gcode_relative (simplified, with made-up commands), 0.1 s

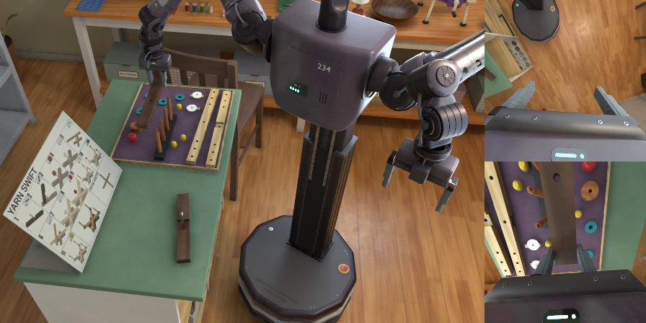R 55 -653 981, 0 -1 -100, 46 -89 1, 40. L 330 359 1291, 0 0 -100, 0 100 0, 110. Base. Camera 1098 418 2084, -58 -38 -72, -56 83 1

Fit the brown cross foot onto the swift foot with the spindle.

T1 G91 G1 X12.6 Y16.6 Z3.4 A0.1 B0.1 C-3.0 S29.7
